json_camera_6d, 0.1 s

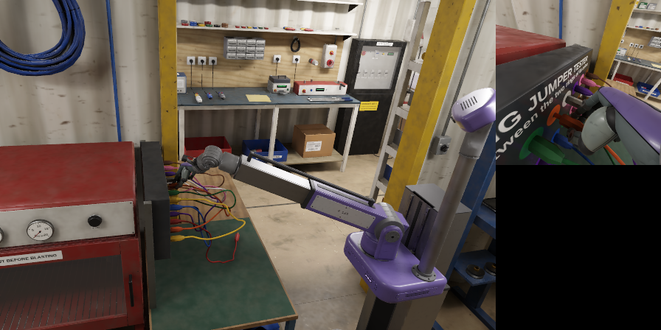R -288 79 1501, -52 82 22, -35 -45 82, 16, tips 17 31 121, 23 63 123, 6 61 123, -8 29 64, -17 31 56. Base. Camera 1157, 8 -89 -45
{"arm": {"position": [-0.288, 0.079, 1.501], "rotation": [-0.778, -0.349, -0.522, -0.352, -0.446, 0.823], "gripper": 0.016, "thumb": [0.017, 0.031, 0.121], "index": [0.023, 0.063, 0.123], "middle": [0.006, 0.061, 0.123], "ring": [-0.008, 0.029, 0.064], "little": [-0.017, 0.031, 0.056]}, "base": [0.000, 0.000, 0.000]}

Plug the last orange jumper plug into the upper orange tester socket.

{"arm": {"position": [-0.294, 0.079, 1.499], "rotation": [-0.778, -0.350, -0.522, -0.352, -0.447, 0.823], "gripper": 0.001, "thumb": [0.019, 0.051, 0.114], "index": [0.022, 0.051, 0.120], "middle": [0.006, 0.052, 0.119], "ring": [-0.008, 0.029, 0.063], "little": [-0.017, 0.031, 0.057]}, "base": [0.000, 0.000, 0.000]}
